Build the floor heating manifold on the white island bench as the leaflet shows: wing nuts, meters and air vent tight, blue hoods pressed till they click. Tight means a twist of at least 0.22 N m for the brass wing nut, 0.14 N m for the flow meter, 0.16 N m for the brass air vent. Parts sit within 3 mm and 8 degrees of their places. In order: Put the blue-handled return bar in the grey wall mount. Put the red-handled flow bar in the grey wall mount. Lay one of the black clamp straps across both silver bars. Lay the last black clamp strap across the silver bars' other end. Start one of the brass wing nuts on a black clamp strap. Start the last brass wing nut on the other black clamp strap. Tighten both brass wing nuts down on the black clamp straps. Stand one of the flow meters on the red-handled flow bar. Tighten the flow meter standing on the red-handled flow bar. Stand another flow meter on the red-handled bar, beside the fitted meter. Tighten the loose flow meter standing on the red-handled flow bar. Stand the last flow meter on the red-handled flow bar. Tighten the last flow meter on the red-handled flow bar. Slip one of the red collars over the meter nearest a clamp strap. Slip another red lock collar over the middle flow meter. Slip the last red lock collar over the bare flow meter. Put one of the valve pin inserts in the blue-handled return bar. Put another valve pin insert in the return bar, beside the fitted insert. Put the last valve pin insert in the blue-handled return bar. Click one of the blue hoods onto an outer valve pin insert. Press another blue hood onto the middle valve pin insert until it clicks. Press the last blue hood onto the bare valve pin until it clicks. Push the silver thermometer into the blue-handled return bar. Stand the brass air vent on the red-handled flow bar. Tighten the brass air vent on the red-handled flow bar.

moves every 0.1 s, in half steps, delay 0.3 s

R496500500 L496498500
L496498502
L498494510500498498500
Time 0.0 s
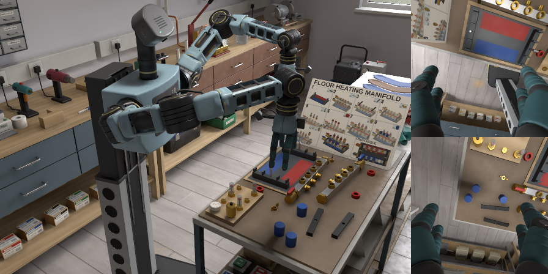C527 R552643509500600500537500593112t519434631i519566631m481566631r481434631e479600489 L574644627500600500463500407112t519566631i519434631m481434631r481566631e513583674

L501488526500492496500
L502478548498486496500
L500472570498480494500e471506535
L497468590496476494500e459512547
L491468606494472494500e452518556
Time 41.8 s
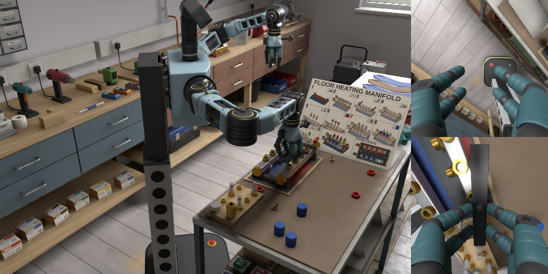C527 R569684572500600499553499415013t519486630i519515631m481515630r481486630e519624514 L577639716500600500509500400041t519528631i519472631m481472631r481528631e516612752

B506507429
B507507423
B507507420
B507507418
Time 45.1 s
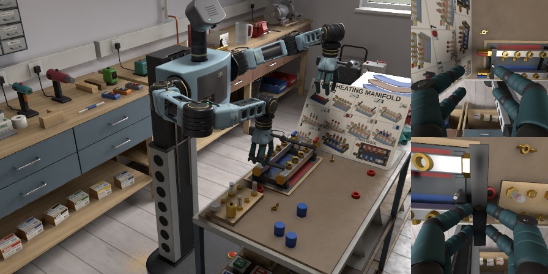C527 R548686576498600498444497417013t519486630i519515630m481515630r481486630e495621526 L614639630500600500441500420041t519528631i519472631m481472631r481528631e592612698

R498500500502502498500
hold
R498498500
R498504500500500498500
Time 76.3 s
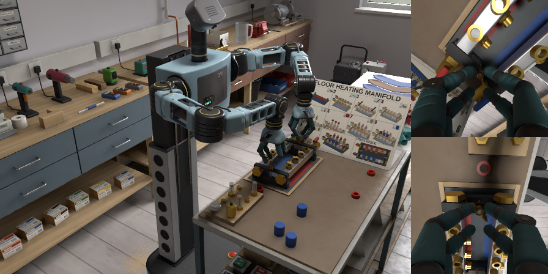C527 R556687577500600500407500538012t519486631i519514631m481514631r481486631e498626528 L593687627500600500404500471011t519513631i519486631m481486632r481514631e592623703

R498498500500352498500 L496498500500352500500e500496498
R498498500500352500500 L496498500500352500500
R498498500500350500500e500498498 L496498500500350500500
R498498498500350500500 L498498500500350500500
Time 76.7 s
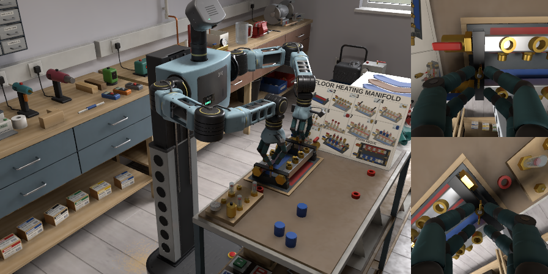C527 R556687577500600500409500458012t519486631i519514631m481514631r481486631e498626528 L593687627500600500456500410011t519513631i519486631m481486632r481514631e592624703

R496500498500350500500 L498500500500350500500
R496500500500352500500 L498500500500352500500
R496500500500352500500 L498498500500352500500
R498498500500352500500 L496498500500352502500
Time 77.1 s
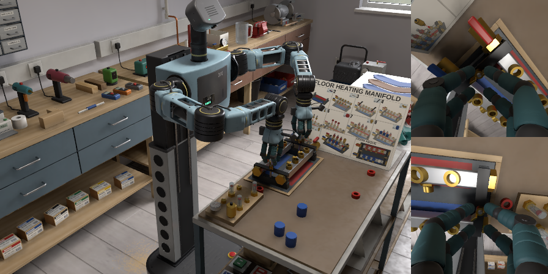C527 R556687577500600500469500405012t519486631i519514631m481514631r481486631e498626528 L593687627500600499535499406011t519513631i519486631m481486632r481514631e592623703

R498500500500350500500 L496500500500350502500
R498500500500350500500 L496500500500350502500e500498498
R498500500500350500500e498496498 L498498500502350500500
R498498500500350500500 L498498500502352500500
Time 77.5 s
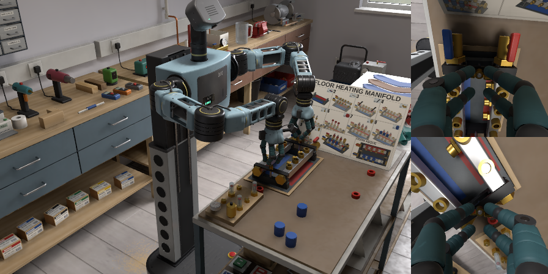C527 R556687577500600500547500412012t519486631i519514631m481514631r481486631e498626528 L593687627500600499592500461011t519513631i519486631m481486632r481514631e592624704

R498498500500358500500 L498498500500358500500
R498498500500396500500 L498500500500396500500
L498500500500440500500
L498498500
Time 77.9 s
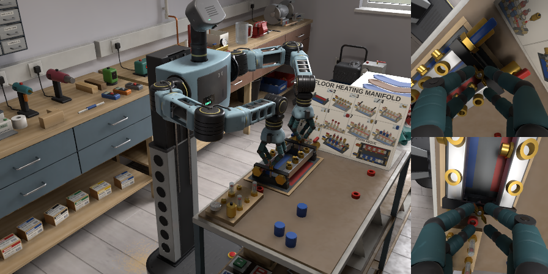C527 R556687577500600500597500474012t519486631i519514631m481514631r481486631e498625528 L593687627500600500592500540011t519513631i519486631m481486632r481514631e592623703

hold
hold
R496500500
R496508500500496500500 L498506500500494500500
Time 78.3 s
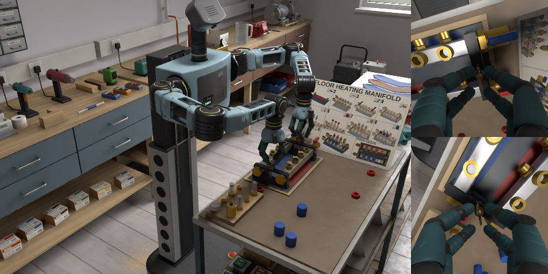C527 R556687577500600500600500500012t519486631i519514631m481514631r481486631e498625528 L593688627500600500578500563011t519513631i519486631m481486632r481514631e592623703

R496524498500490500500 L498522500500484500500
R496530498500512500500 L498528500500504500500
R496524498500558500500 L498522500500552500500
R496512500500604500500 L496512500500600500500
R496504500500634500500 L496504500498632500500
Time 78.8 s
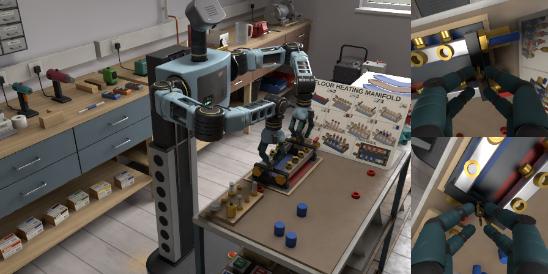C527 R556689577500600500600500502012t519486631i519514631m481514631r481486631e498627528 L593689627500600500575500566011t519513631i519486631m481486632r481514631e592624703

R496502500500644500500 L496500500500644500500
R498500500500648500500t500501500m500499500 L498500500500648500500
R498500500500648498500e500498500 L498500500500650498500i500501500r500499500e500496498
R498500500500648498500 L498500500500650498500
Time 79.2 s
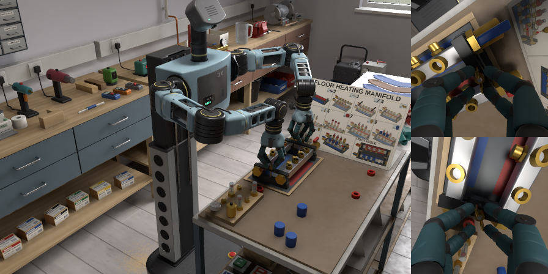C527 R556691577500600500587500451013t519485631i519514631m481515631r481486631e498628528 L593691627500600500598500521012t519513631i519485631m481486632r481515631e592625703

R496500500500648498500m500498500 L498498500498650498500
R496500500500648500500 L498500500500650500500i500502500r500498500
R498500500500650500500m500497500 L498500500500650500500e500494500
R498500500500650500500t500502500 L498500500500650500500i500503500
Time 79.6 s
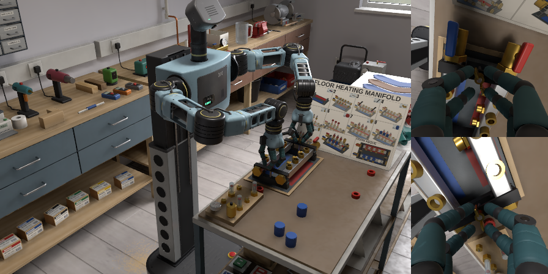C527 R556691577500600500525500403013t519485631i519514631m481515631r481486631e497628528 L593692627500600500582500443013t519513631i519485631m481486632r481515631e592625703

R498500500500648500500 L498498500500650500500
R498500500500648500500 L498498500500650500500i500503499
R498500500500648500500 L498500500500650500500i500503499r500498500
R498500500500650500500m500498499 L498500500498650500500r500497499
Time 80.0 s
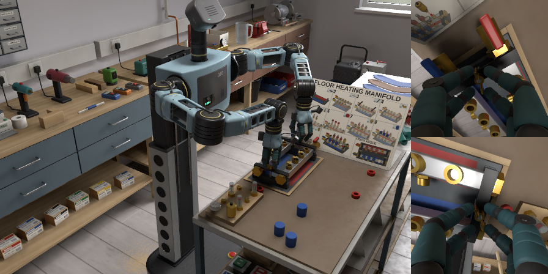C527 R556692577500600500446500416013t519486631i519514631m481515632r481486631e497629528 L593692627500600500514500401013t519513631i519485632m481486632r481515631e592624703

R496500500500650500500 L498500500498650500500e500498498
R496500500500648500500 L496500500498650500500i500503499
R496500500500648500500 L496500500500650498500
R498500500500648500500 L496500500500650498500
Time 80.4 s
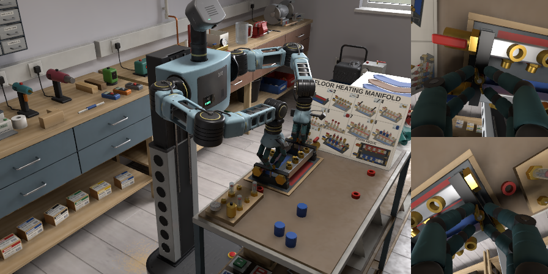C527 R556692577500600500402500481012t519486631i519514631m481514632r481486631e497630528 L593692627500600500437500422012t519513631i519486632m481486632r481514632e592625703

R498500500500648500500 L498498500500650500500e500496498
R498500500500650500500t500501499e500506500 L498498500500650500500i500503498
R496500500500650500500 L498498500500650500500
R496500500500650500500 L498498498500650500500
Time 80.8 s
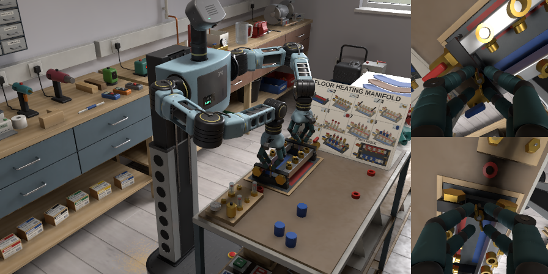C527 R556692577500600500419500558012t519486632i519514631m481514631r481486631e497632528 L593692627500600500400500493011t519513631i519486631m481486632r481514631e592624703

R496500500500648500500 L498498500500650500500i500502499r500498499
R498500500500648500500t500502499 L498498500500650500500e502498494
R498490500500604500500m500499499 L496490500500606500500
R498474500500526500500 L496474500500528500500
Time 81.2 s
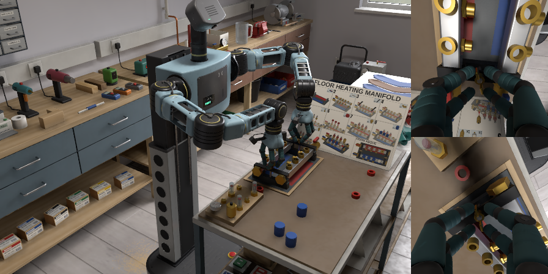C527 R556692577500600500487500599012t519486631i519514631m481514631r481486631e497633528 L593692627500600500427500568011t519513631i519487630m481486632r481514631e592624703

R496468500500448500500 L496468500500448500500i500501500
R496474500500394500500t500501500 L498474500500392500500
R498486500500368500500m500500501 L498486500500368500500i500499500r500501500e500496496
R498496500500358500500t500499501m500501501 L498494500500358500500i500499501e500492498
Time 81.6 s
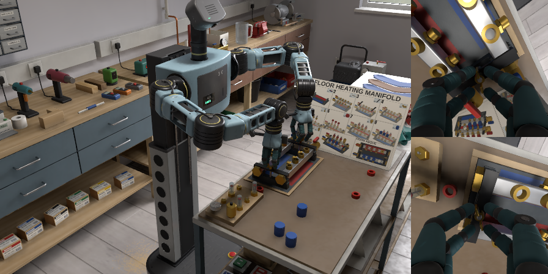C527 R556690577500600500533500594012t519486630i519514631m481513631r481486631e497631528 L593690627500600500467500594010t519513631i519487630m481486632r481514631e592623703

R498498500500354500500 L498498500500356500500
R498498498500352500500 L498498500500354500500i500499501
R498498500500352500500 L496498500500352500500
R498500500500354500500 L496498500500352500500
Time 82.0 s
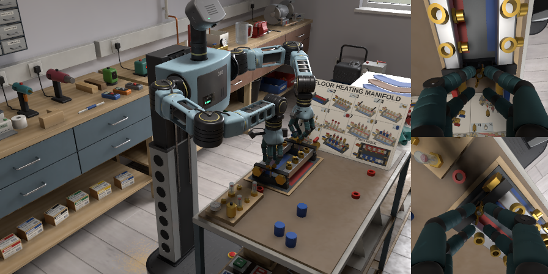C527 R556688577500600500465500594011t519487631i519514631m481513631r481486631e497631528 L593688627500600500414500551011t519513631i519487631m481486632r481513631e592622703

R496500500500354500500e500492500 L496500500500354500500
R496500500500354500500 L498500500500354500500
R496498500500354500500 L498500500500354500500
R498500500500354500500 L498498500500354500500
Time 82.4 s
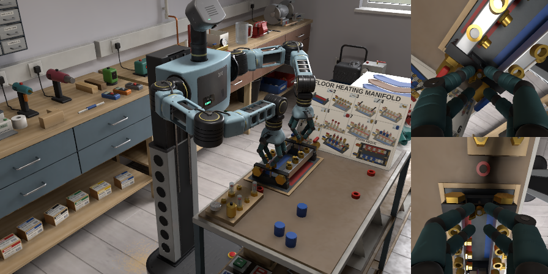C527 R556688577500600500408500540012t519486631i519514631m481514631r481486631e497630528 L593687627500600500404500473011t519513631i519486631m481486632r481514631e592623703

R498498500500354500500 L496498500500354500500
R498500500500354500500 L496498500500354500500e500498498
R496498500500354500500e498496498 L496498500502354500500
R496500500502354500500 L498498500502354500500
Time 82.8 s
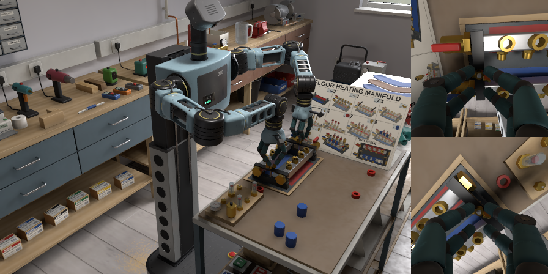C527 R556688577500600500408500462012t519486631i519514631m481514631r481486631e497629528 L593688627500600499452500412011t519513631i519486631m481486632r481514631e592623703

R498498498502354500500 L498498498500354500500
R498500498502354500500 L498500500500352500500
R498498500500352498500 L498500500500352500500
R498498500500352498500 L498498500500354500500
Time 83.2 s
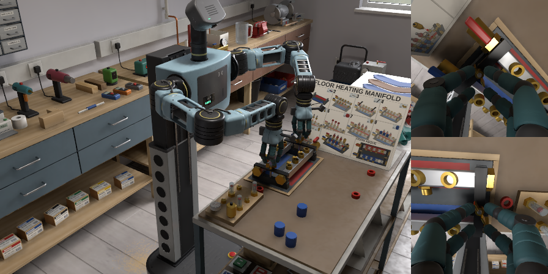C527 R556687577500600500463500407012t519486631i519514631m481514631r481486631e497628528 L593687627500600500530500405011t519513631i519486631m481486632r481514631e592622703

R498498500500352498500 L498498500500354500500
R498500500500354500500 L496498500500354500500
R496500500500378500500 L496500500500378500500
R496500500500420500500 L496500500500420500500
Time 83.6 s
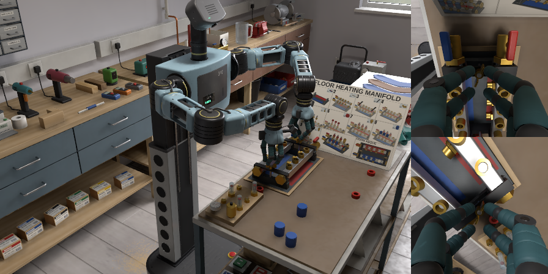C527 R556688577500600500542500409012t519486631i519514631m481514631r481486631e497628528 L593688627500600500589500455011t519513631i519486631m481486632r481514631e592623703

hold
R498498500 L498498500
hold
hold
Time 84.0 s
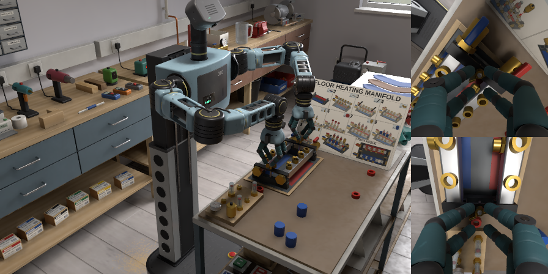C527 R555688577500600500587500450012t519486631i519514631m481514631r481486631e497628527 L593688627501600500599499516011t519513631i519486631m481486632r481514631e592623703

R498514500500498500500 L498514500
R500528500500506500500 L498528500500508500500
R498528500500546500500 L498530500500548500500
R498518500500594500500 L498518500500594500500
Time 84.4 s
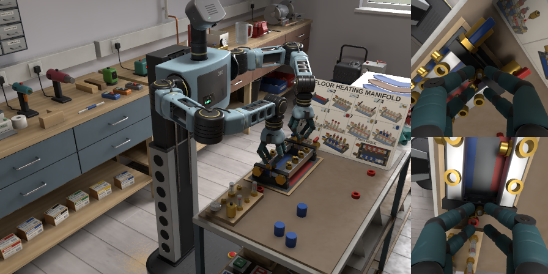C527 R556688577500600500588500453012t519486631i519514631m481514631r481486631e497628528 L593688627500600500598500519011t519513631i519486631m481486632r481514631e592623703

R498508500500630500500 L498508500500632500500
R496502500500648500500 L498502500500648500500e504500496
R498500500500656500500 L498500500500654500500t500501501
R498500500500658500500 L498500500500656500500
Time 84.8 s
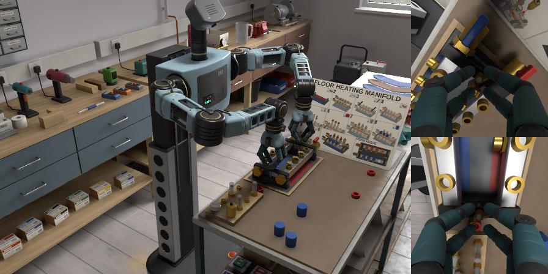C527 R556691577500600500572500430012t519486631i519514631m481514631r481487631e497630528 L593692627500600500599500490011t519513631i519486631m481486632r481514631e592625703

R498500500500658498500r500499501 L498500500500658500500m500500499e502496498
R498500502500658498500r500498501 L498500500498658498500t499501500
R498500502500658500500 L498500500498658498500
R498500502500658500500 L498500500498658500500
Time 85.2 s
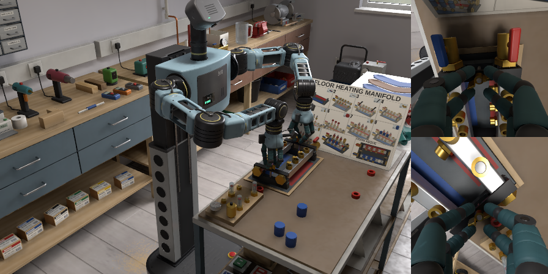C527 R556692577500600500496500400012t519486631i519514631m481514631r481487631e497631528 L593692627500600500559500419012t519514631i519486631m481486632r481514631e593625703

R498500500500658500500e502508502 L498498500500658500500e502496496
R498500500500658500500 L498498500500658500500
R498500500500658500500 L498498500500658498500
R498500500500658500500 L498498500500658500500
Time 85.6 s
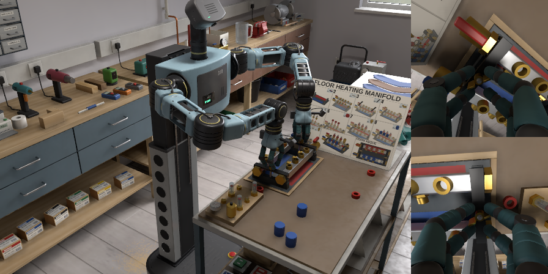C527 R556692577500600501421501438012t519486631i519514631m481514631r481486631e497633528 L593692627500600500477500403012t518514631i519486631m481486631r481514631e592625703

R498500500500658502500 L498500500500658500500e500496496
R498500500500658500500r500499500 L498500500500658500500
R498500502500660500500 L498498500498658500500m500501501
R498500502500658500500 L498498500500658500500t501500501
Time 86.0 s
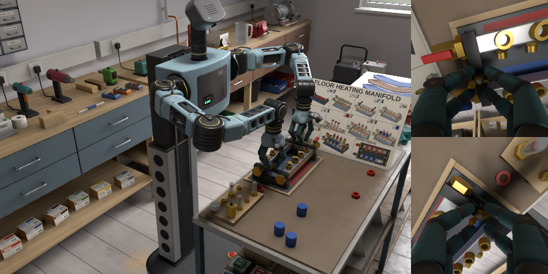C527 R556692577501600500402500520012t519486631i519514631m481514631r481486631e497634528 L593692627500600500411500454012t518515631i519486631m481486631r481514631e593624702

R498500500500658500500e502512504 L498498500500658500500e500496498
R498500500500658500500r500501500 L498500500500658500500t501499500
R498500500500658500500 L498500500500658500500
R498496500500644500500 L498498500500644500500m500499500
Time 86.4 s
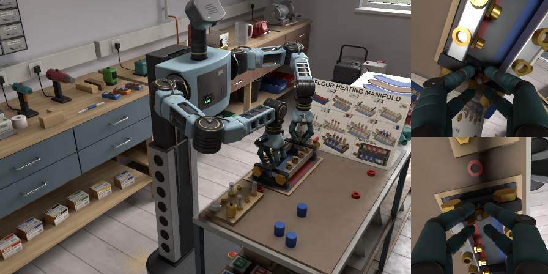C527 R556692577500600500452500588012t519486631i519514631m481514631r481485631e497636528 L593692627500600500408500538013t519515632i519486631m481487631r481514631e593624703

R498484500500574500500 L498484500500572500500
R498470500500490500500 L498470500500490500500e500490498
R498470500500420500500r500501499 L496468500500418500500t499499500e500488498
R496480500500382500500 L496478500500382500500e500492496
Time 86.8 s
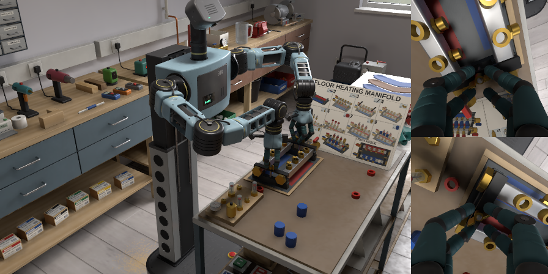C527 R556692577500600500532500595011t519486631i519514631m481514631r481485632e497638529 L593692627500600500465500594012t519514631i519486631m481487631r481514631e592624703

R496492500500366500500 L496492500500366500500t499500500e500494500
R498496500500360500500 L498498500500360500500
R498498500500360500500 L498498500500360500500
R498498500500360500500 L498498500500360500500
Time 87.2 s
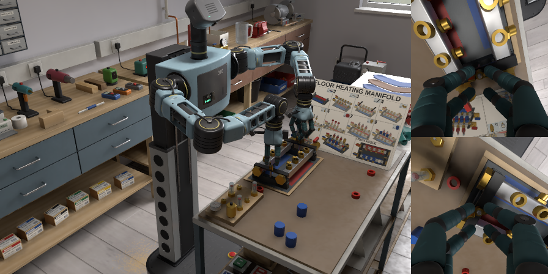C527 R556688577500600500495500600011t519486631i519514631m481514631r481487631e497635528 L593688627500600500433500574011t519513631i519486631m481486631r481514631e592622703

R498500500500360500500 L498498500500360500500
R496500500500360500500 L498498500500358500500
R496500500500358500500 L498498500500358500500e500498500
R496498500500358500500 L496500500500358500500
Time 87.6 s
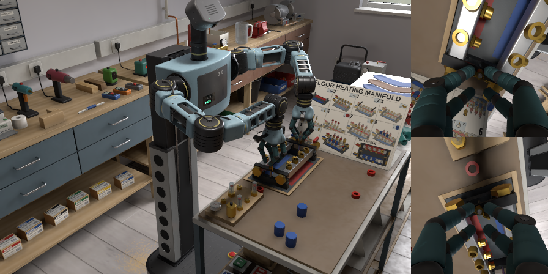C527 R556688577500600500427500568012t519486631i519514631m481514631r481487631e497634528 L593688627500600500400500507012t518514631i519486631m481486631r481514631e592622703

R498498498500358500500 L496500500500360500500
R498498498500360500500 L496498500500360500500
R498500500500360500500 L498498500500360500500
R498500500500360498500 L498498500500360500500e502498494
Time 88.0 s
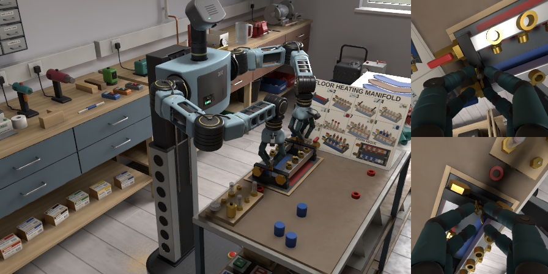C527 R556688577500600500400500498012t519486631i519514631m481514631r481487631e497633528 L593688627500600500424500435012t518514631i519486631m481486631r481514631e592623703

R498498500500360498500 L498498500502360500500
R498498500500366500500 L496500500502366500500
R496500500500402500500 L496500500500402500500
R496500500500444500500 L498500500500442500500
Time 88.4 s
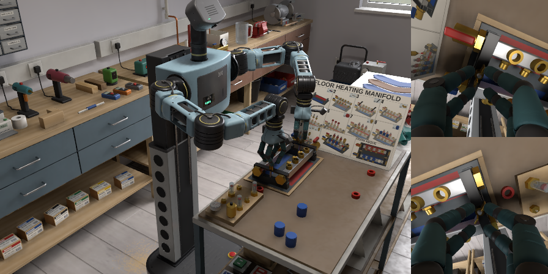C527 R556688577500600500430500429012t519486631i519514631m481514631r481487631e497631528 L593688627500600499490499400012t518514631i519486631m481486631r481514631e592623703

L498498500
hold
R498498500
hold
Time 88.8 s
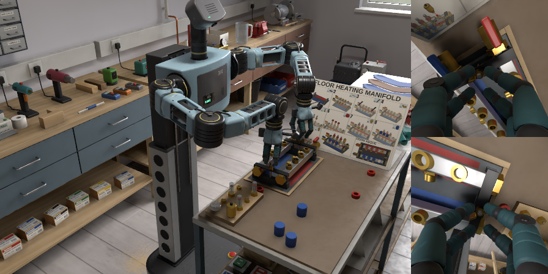C527 R556688577500600500474500403012t519486631i519514631m481514631r481487631e497631528 L593688627500600500541500409012t518514631i519486631m481486631r481514631e592623703

R498506500500494500500 L496508500500498500500
R498524498500482500500 L496524500500494500500
R498530498500502500500 L496530500500516500500
R498524498500552500500e502512502 L498524500500562500500e502502494
R498512500500604500500e498514500 L498512500500608500500e500496496
